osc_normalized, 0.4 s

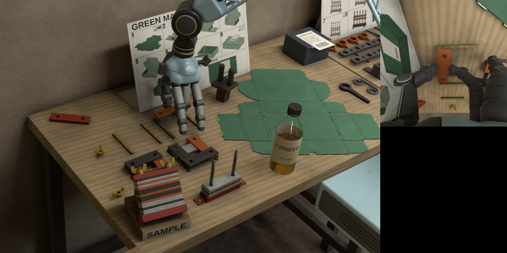R 730 224 41, 2 10 -99, -100 7 -1, 24, tips 0 -25 175, 30 106 170, 0 22 176, -30 110 169. Base. Camera -395 1070 1030, 62 -51 -60, -58 -81 8

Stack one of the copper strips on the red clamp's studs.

[-0.096, 0.021, 0.334, 0.005, -0.004, -0.751, 0.88, 0.000, 0.000, 0.000, 0.000, -0.030, 0.017, 0.000, 0.000, 0.000, 0.000, -0.045, 0.027, 0.000, 0.000, 0.000]
